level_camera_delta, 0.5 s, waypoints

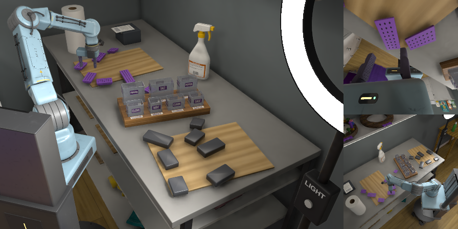R -367 840 1556, -2 100 -1, 100 2 -8, 59. Base. Camera 936, 2 59 81, 100 -3 0

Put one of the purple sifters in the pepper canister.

R496565502501507498500 B500500500
